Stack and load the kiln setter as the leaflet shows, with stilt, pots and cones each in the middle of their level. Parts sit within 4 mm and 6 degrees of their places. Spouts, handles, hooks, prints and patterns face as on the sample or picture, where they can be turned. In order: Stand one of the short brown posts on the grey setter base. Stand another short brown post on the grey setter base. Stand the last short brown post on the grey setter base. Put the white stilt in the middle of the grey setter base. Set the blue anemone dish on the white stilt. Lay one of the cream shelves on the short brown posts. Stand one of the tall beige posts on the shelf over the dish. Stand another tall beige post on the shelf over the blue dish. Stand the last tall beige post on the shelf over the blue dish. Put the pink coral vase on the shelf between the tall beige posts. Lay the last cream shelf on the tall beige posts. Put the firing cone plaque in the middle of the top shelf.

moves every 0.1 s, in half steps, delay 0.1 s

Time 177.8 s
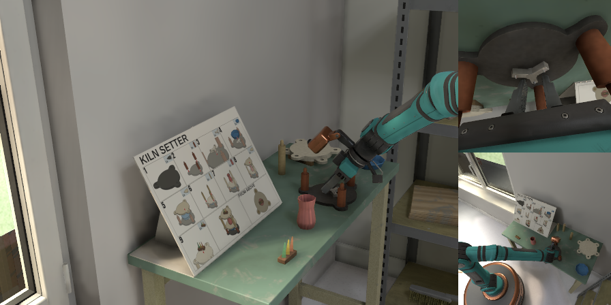C522 R565694650442578522465500406028

R536414491500502500540
R544414515500514500540
R551432542500528500540
R556456564501540503540
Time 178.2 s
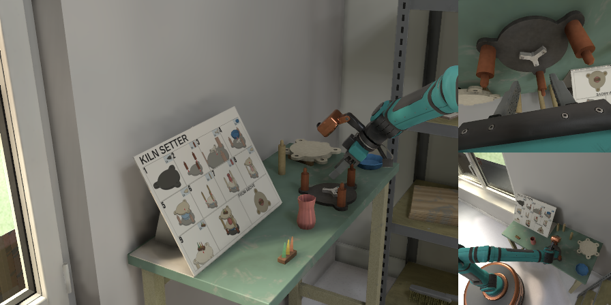C522 R572681651442578525461500408064

R558470572501544503538
R558478572502544501500
R561482572502544501500
R561486572504544502500
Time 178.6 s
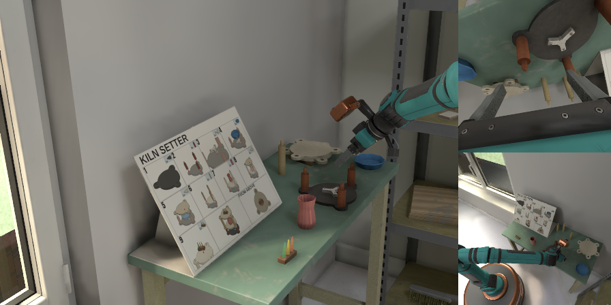C522 R584675665451577541436500423110

R561486572504544502500
R561488572504544500500
R561492572503544499500
R561498572504546500500
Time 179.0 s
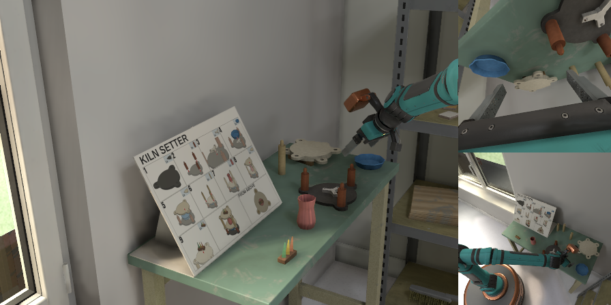C522 R593674677462576552419500441110

R562506574504546502500
R560524573504544502500
R557540572503540499500
R543558558503532499500
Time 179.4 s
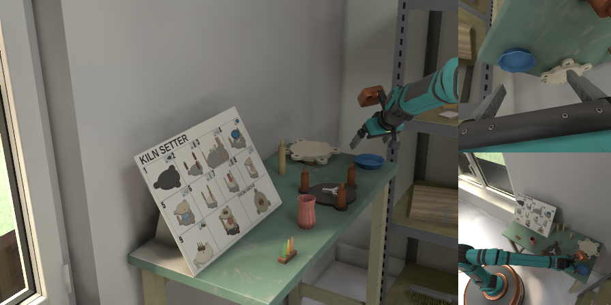C522 R604676690476575561406499465110

R528564543503522499500
R513556524503512499500
R506540512
R501522503
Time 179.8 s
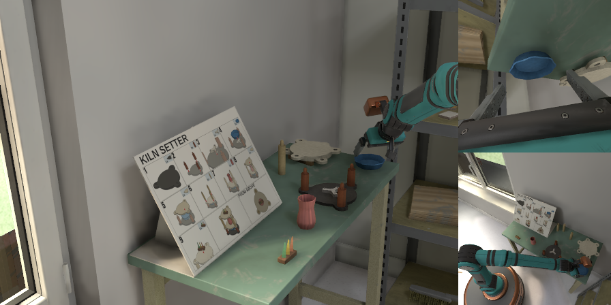C522 R609686698485575565403500477110

hold
hold
hold
R496510509
R492522521
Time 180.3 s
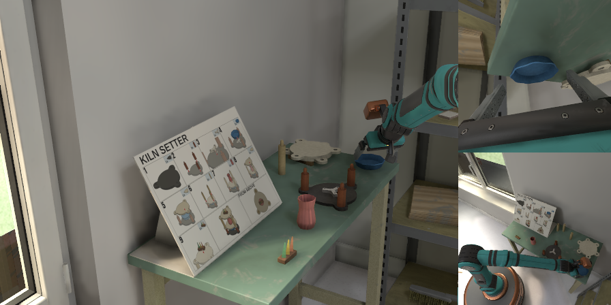C522 R610689698485575565403500477110

R490534531498502499500
R490536531
R492530525
R494520517
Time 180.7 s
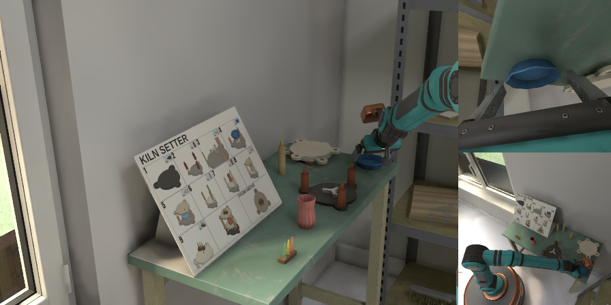C522 R608694703486575564402500478110

R498508508
R499500502
hold
hold
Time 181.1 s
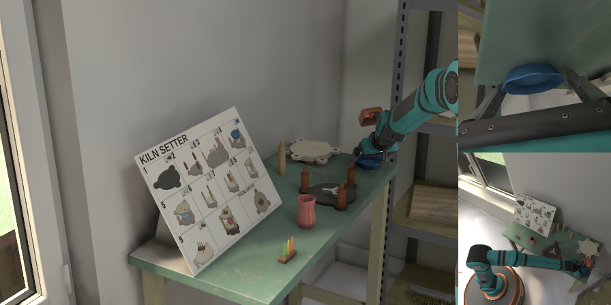C522 R607697705486575564402500478110

R499498497500500500460
R499498497500500500460
R499498497500500500460
R500498500500500500490
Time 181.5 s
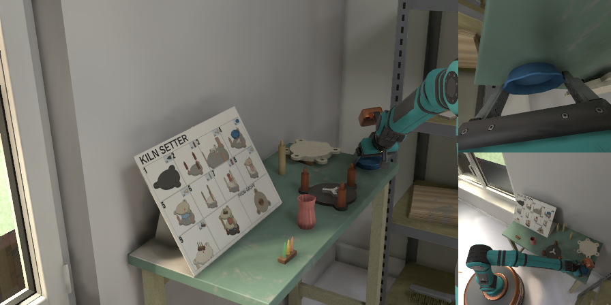C522 R607697705486575564402500478095

R498488499499500502490
R499470497499500502490
R493446488
R481424471
R466414450
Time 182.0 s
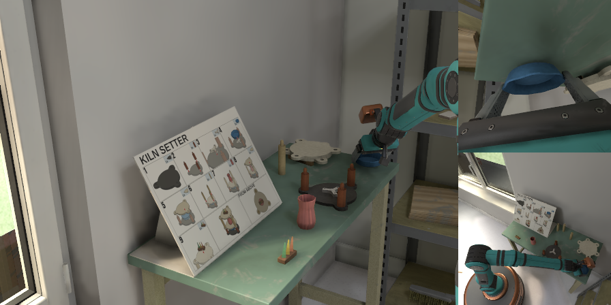C522 R607693705485575564402499478095

R452418430501502498500
R442428417
R437440410500502500500
R434448406500502500500
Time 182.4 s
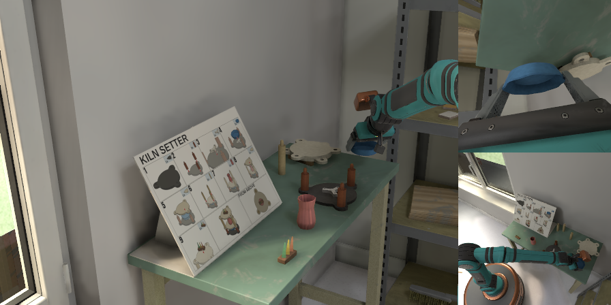C522 R600679694486575565402500479095

R433454403
R432458401500504500500
R432466401
R431478400
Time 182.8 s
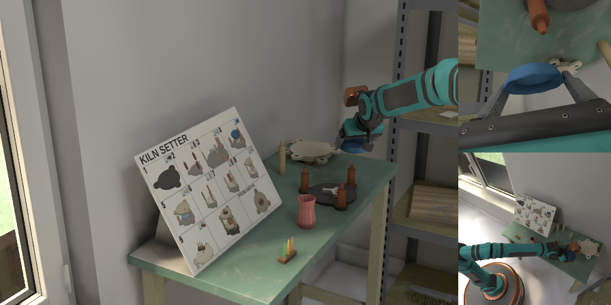C522 R588671678488575565402500481095

R431492400499502502500
R435514404
R441542414499502502500
R456564434
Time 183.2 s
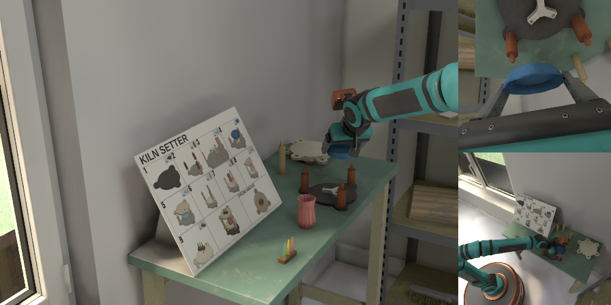C522 R575669660488575565402500483095

R472574457498502499500
R486564478
R494550490
R498528495
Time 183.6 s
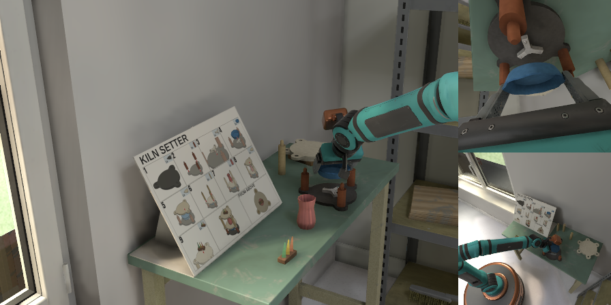C522 R569681651490575565401500484095

R501514498
hold
hold
R501496498
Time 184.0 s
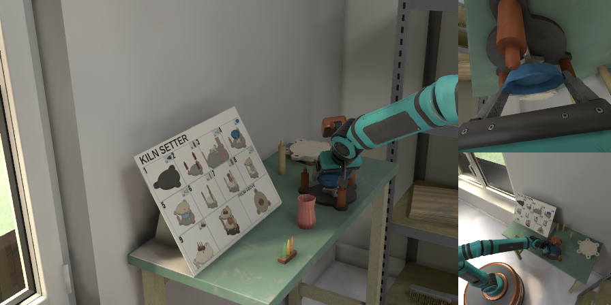C522 R569685651489575565401500484095

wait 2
R503508499502500501500
R504518500
R504524500
R503520499
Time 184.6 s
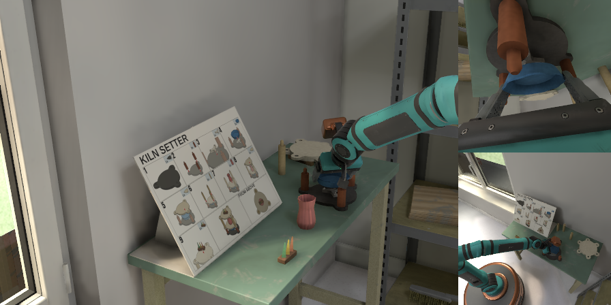C522 R569687651489575565401500484095

R501516498
R501512498
hold
R501500498500502500515
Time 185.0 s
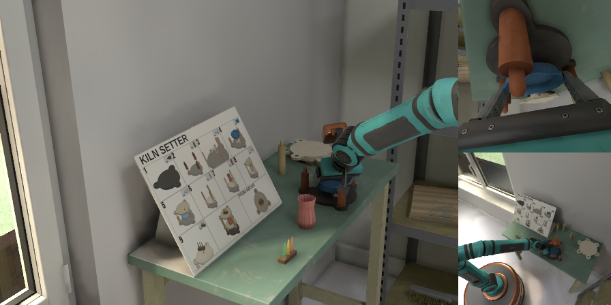C522 R569691651489575565401500484095

hold
hold
R501498498
R502496496
R503482484
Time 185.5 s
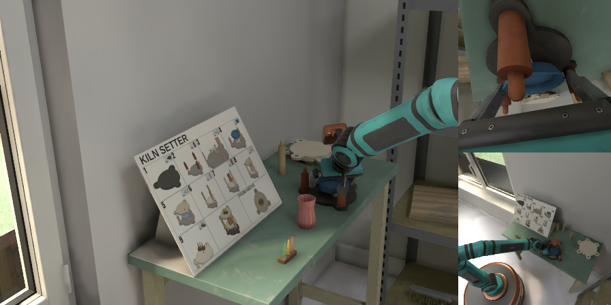C522 R569691651490575565401500485110

R505466476500498500500
R509450491500488500500
R514442518500476500500
R514444545498470499500
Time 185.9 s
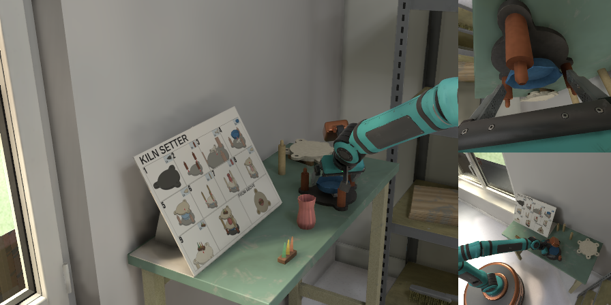C522 R570686648488575565402500482110

R512448559500466500500
R510456567500466500460
R512458577500462500460
R512458586498458499460
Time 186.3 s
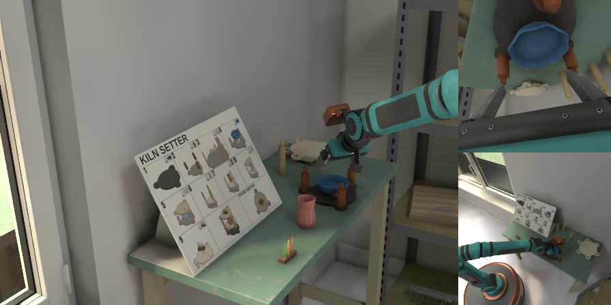C522 R572677658476576561407500463104

R513456593498456499478
R513456597500454500500
R515456598500454500500
R515456598500452500500
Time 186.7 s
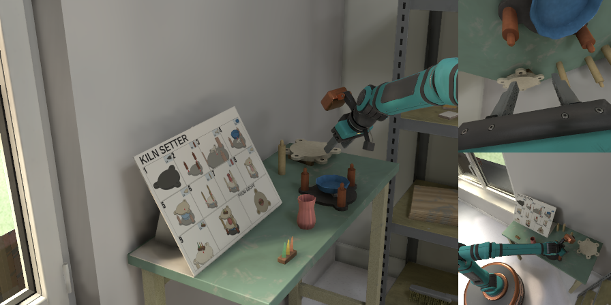C522 R574670674462577551420500441060

R515456598500454500500
R515456598501454498500
R515462598501454498500
R518472597499454497500
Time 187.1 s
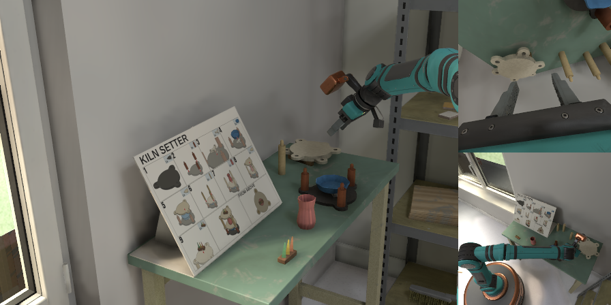C522 R577663692449577538440500420060

R518494597498454499500
R517518595498454499500
R514556582500460500500
R513586566501468498500
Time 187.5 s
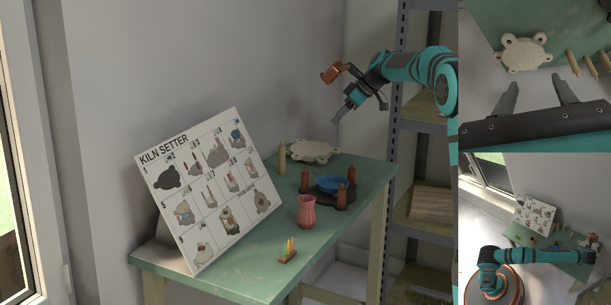C522 R581662712441578519469500405060

R506600543501480498500
R502594523500488500500
R500574509
R500552500
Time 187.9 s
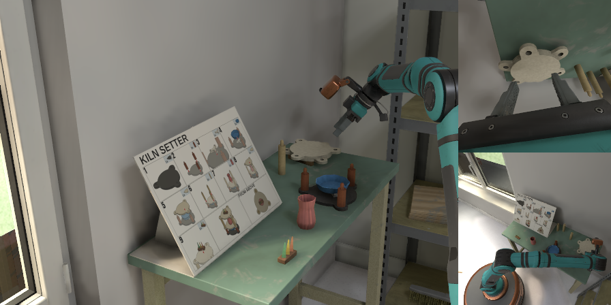C522 R582677720439579512481500402060

R501528498
hold
hold
hold
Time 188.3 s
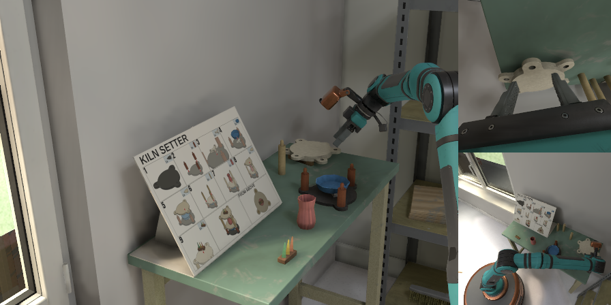C522 R582685720439578511482500402060

R499510497
R497524496501500498500
R497536496
R497536496
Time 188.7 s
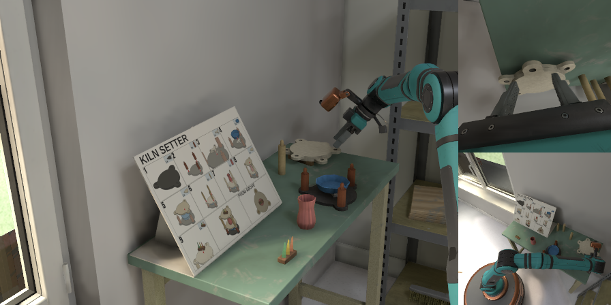C522 R582687720439578511482500402060

R499528497
R499520497
hold
hold
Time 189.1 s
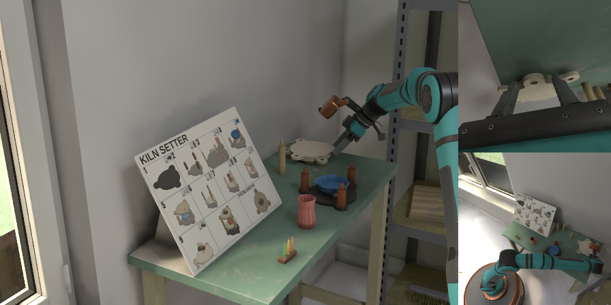C522 R582693720439579512482500402060

hold
R501498498500500500460
R499498497500500500460
R498498499500500500460
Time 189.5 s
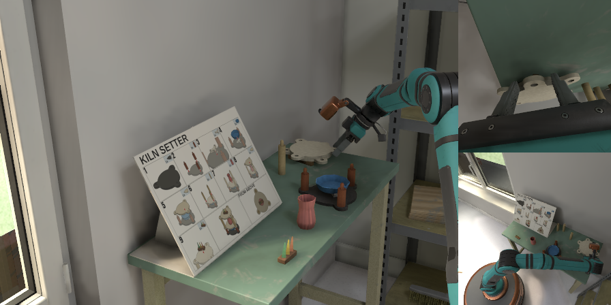C522 R582693720439579512482500402047

R498496499501500498490
R504496497500500500490
R509496495500500500490
R513496495
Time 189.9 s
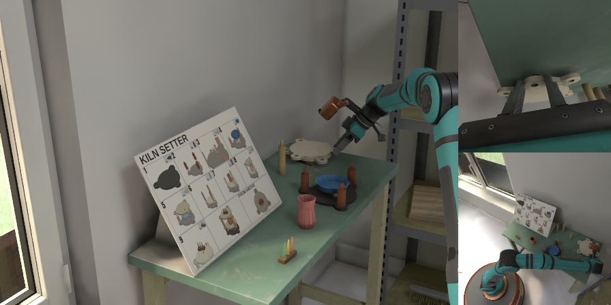C522 R582693720440579511482500402036

R513496495
R511496496
R506496496500500500500
R502496496500500500524
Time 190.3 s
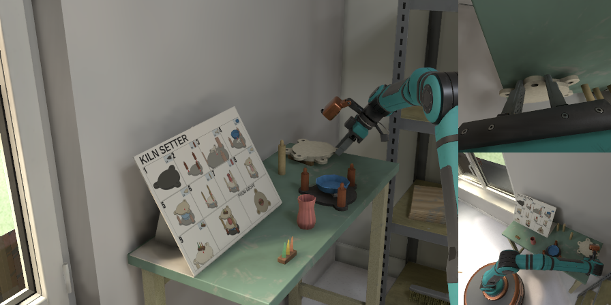C522 R585693720440579511482500402036

R499496497
hold
hold
R496500498
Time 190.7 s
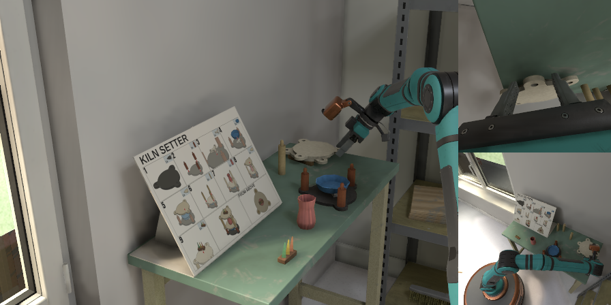C522 R585693720440579511482500402060

R494506499
R489512499
R488514501
R491510500
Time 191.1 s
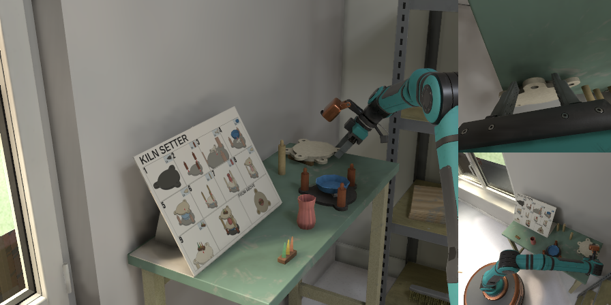C522 R584695720440579511482500402060

hold
hold
R499496497500500500460
R499496497500500500460
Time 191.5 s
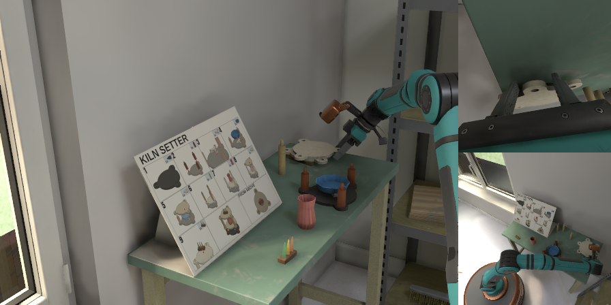C522 R583696720440579511482500402060

R499498497500500500460
R499498497500500500464
R499494497
R499482497
R499468497
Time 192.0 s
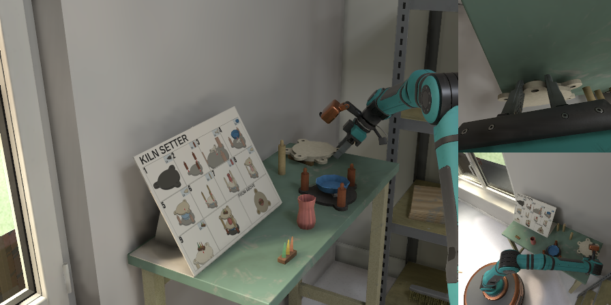C522 R583696720440579511482500402036

R499460497
R499462497
R501474498
hold
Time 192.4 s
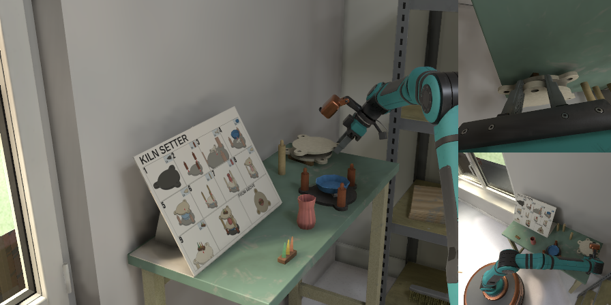C522 R583691720440579511482500402036

R500492500501500503500
hold
hold
R500476496
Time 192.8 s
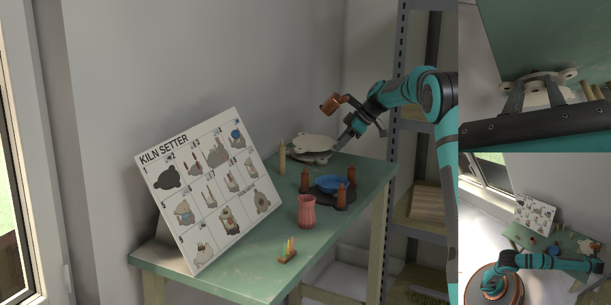C522 R583690720440579511482500402036

R499454493501502503500
R496424480501506503500
R493408463502514501500
R490408438502524501500
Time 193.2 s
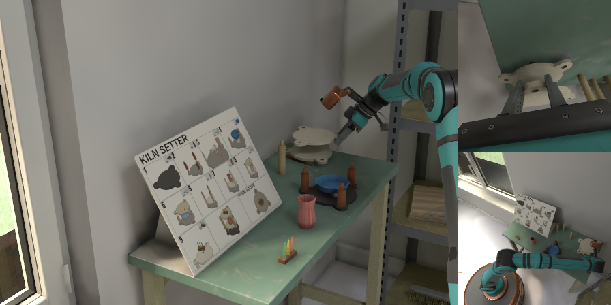C522 R583680717440579513478500402036

R488422414502532501500
R485446397501538503500
R484466390501540503500
R485484388499542502500
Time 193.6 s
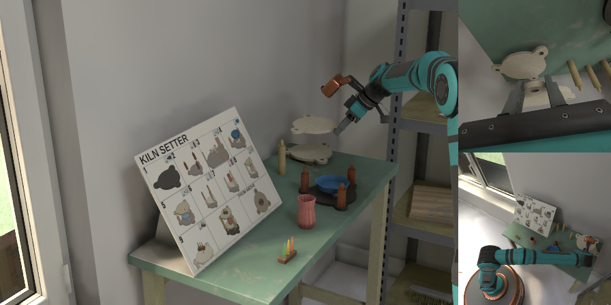C522 R581670704444579525460500408036

R487496389499542502500
R485502388500542500500
R487504389502542501500
R486502387502542501500
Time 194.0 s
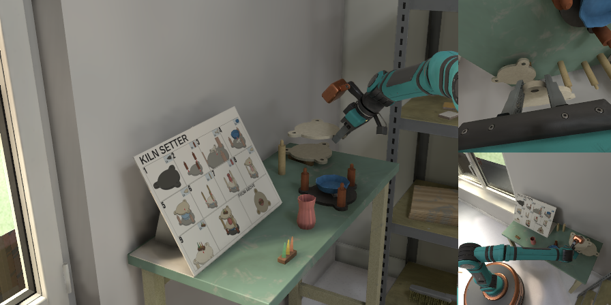C522 R578670682454579540434500425036

R488504387501542503500
R488504387501542503500
R488506387500542500500
R488506387500542500500
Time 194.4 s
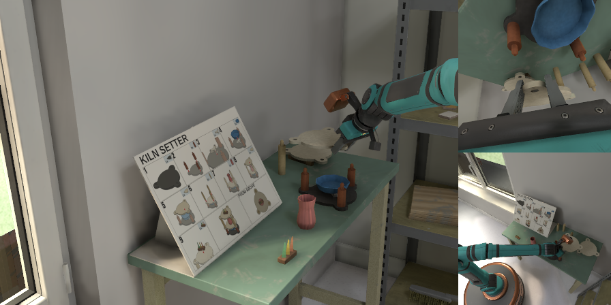C522 R576671662466579551416499446036

R488508387502542501500
R489512388501540503500
R490516391501540503500
R491522404502536501500
